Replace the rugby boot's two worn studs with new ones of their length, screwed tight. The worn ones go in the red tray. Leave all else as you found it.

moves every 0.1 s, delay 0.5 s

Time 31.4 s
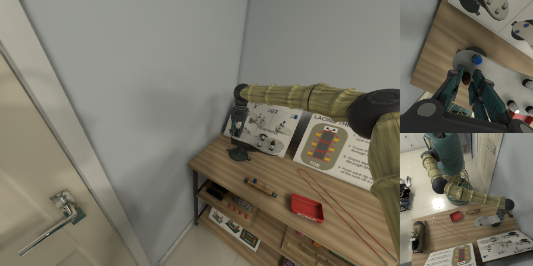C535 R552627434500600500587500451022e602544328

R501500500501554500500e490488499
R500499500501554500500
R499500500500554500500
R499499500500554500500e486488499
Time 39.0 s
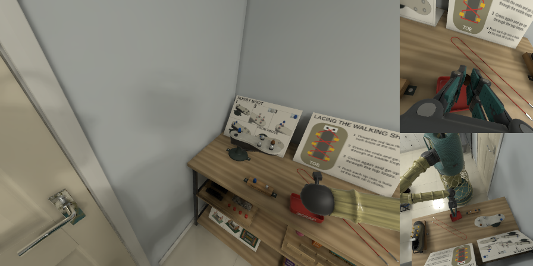C534 R617647345553567553572498431013e677565252

hold
hold
hold
R499499501
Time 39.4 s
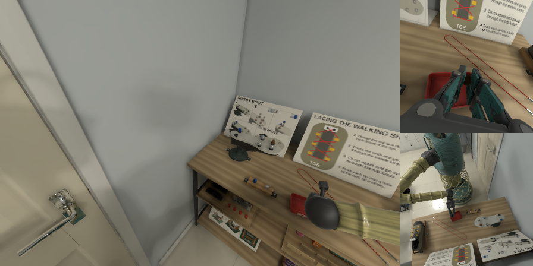C535 R619650341555564554570500429013e679568247

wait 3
R500504501
R500511503
R501519506
R502525507e499511510
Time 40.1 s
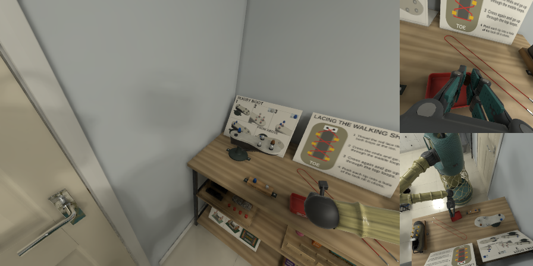C535 R619650342555564554570500429013e679568247

R502522505e499511508
R500514503500500500514e499508506
R499506502500500500512
hold
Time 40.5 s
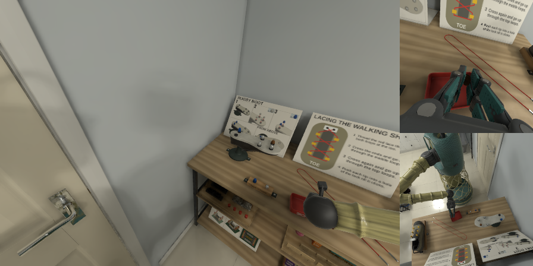C534 R619652342555564554570500429013e679569248

R500499500
hold
hold
hold
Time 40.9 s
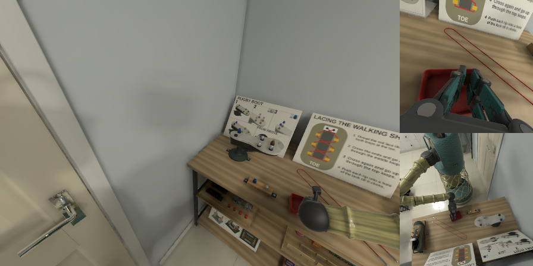C535 R620661345555564554570500429018e678573252

R497493498500500500504
R494484497499499500506
R484474501494496501500
R474469506487493501504e493474514
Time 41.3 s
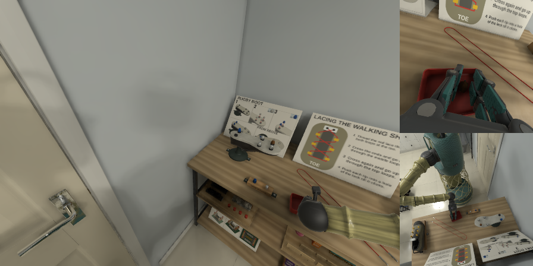C535 R620661345555564554570500429025e678574253

R465476516480488501500e488472527
R460487526476483502504e482471538
R458493530474480504500e477472542
R458494530475479505503e477477540
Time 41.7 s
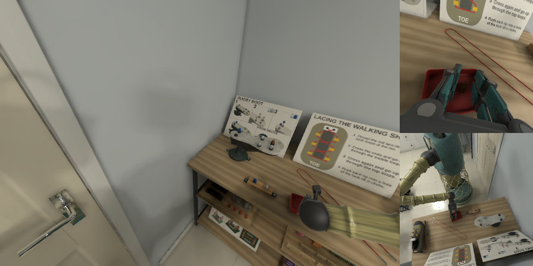C535 R619658344554564554571500429031e678572252

R458494530476477507500e477483537
R459495530477476508504e477488536
R459496530479476510500e477495535
R458496530481475511503e478502534
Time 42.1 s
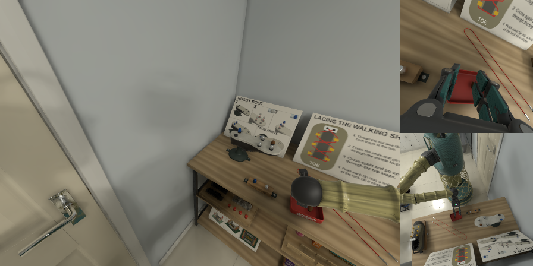C534 R605649350544578544582484445040e672560263

R459498529482475512500e478509534
R462501527484476512500e479515533
R474508518490484509500
R488513509496493505500
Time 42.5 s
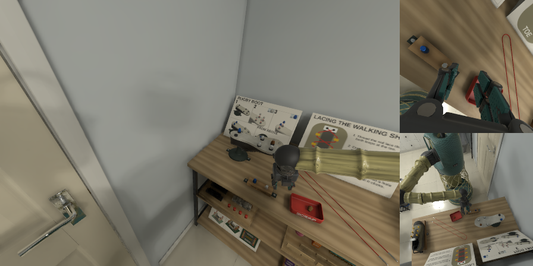C534 R588647363525594524596479483047e662552280

R497509502
hold
hold
R499505500500500500492
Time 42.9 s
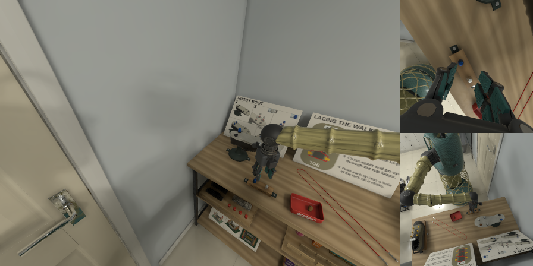C535 R571645375504600504597495522050e652555295

R500510500500500500478
R500517501
R500520501500500500489e499512504
R499520501e500512503
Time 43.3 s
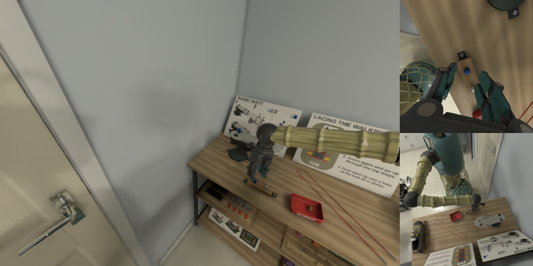C535 R567649378500600500596500528050e650558298

R500516500e499509503
R500510500e500507502
R500506500
R500503500
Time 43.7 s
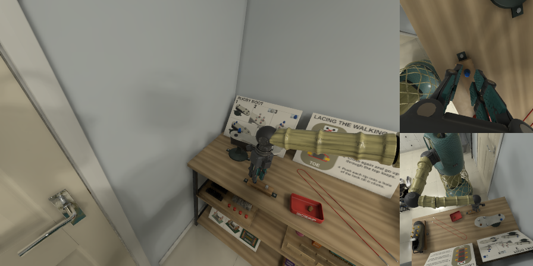C535 R567653378500600500596500528028e650560299

R499502499
R499502499500500500473
hold
hold
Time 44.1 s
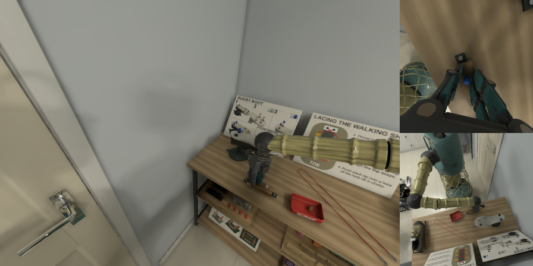C535 R567660378500600500596500528027e650564300

hold
hold
hold
hold
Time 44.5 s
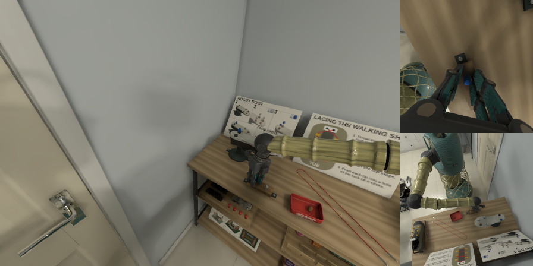C535 R567661378500600500596500528027e650565300

hold
R499494500
R499485501
R498470503e499485497
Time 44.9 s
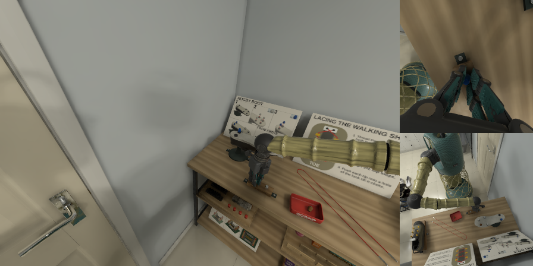C535 R568661378500600500596500528013e650565300

R497459507e497481498
R496454513e493480502
R494453519499501500500e489479506
R493454522e486479508
R493455524500501499500e484481510
R491458529501502499500e481484513
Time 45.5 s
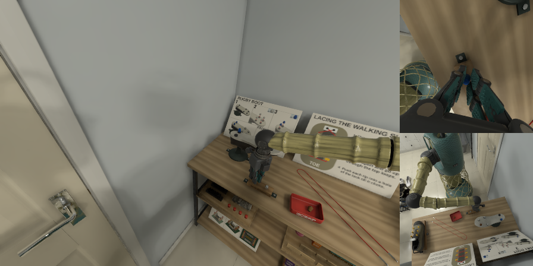C535 R567654378500600500596500528013e650561299

R490464534e477488518
R487473540500501500500
R486481545500502500500
R485490548e464502529
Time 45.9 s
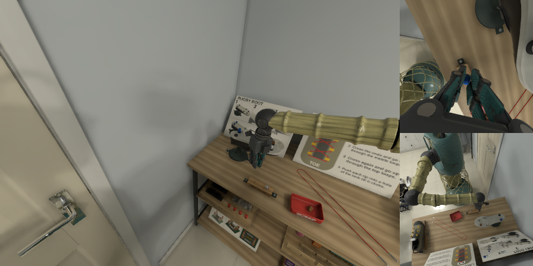C535 R565634386499600500596501528013e646552301

R485497549501502500500e463509530
R486502549e460510530
R486504548e459511528
R488512538502501499500e466514523
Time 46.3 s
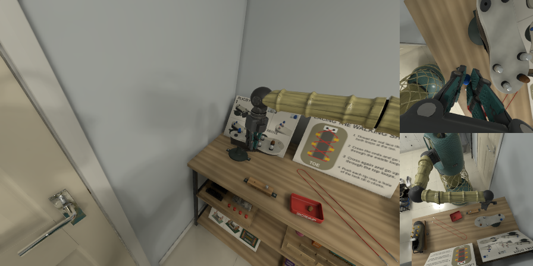C534 R561619401500600500597500526013e635546309

R492519527
R497518514
R500512504
R500506499
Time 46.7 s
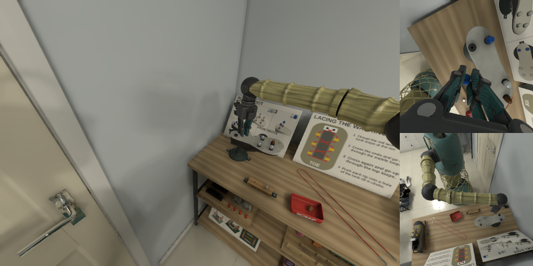C535 R555616422499600499597501523013e618549321

R500502499
hold
hold
hold
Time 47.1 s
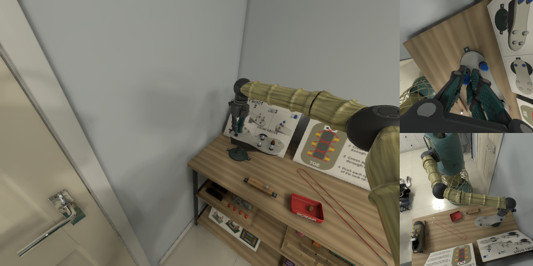C535 R551622434500600499598500522013e607554329

hold
R500500499
hold
hold
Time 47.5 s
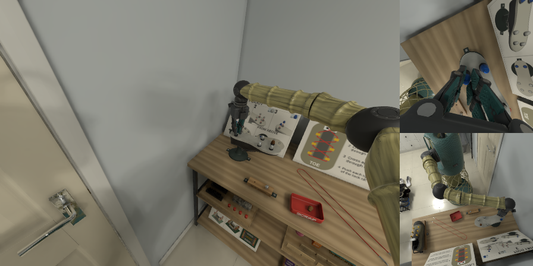C535 R551624434500600500598500522013e607555329

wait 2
R500502500
R500504500
R500506500
R500506500
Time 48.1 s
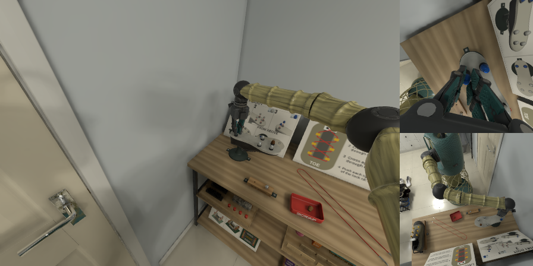C535 R551624434500600500598500522013e608555329

R499505500
R499504499
R500504500
R500503499
hold
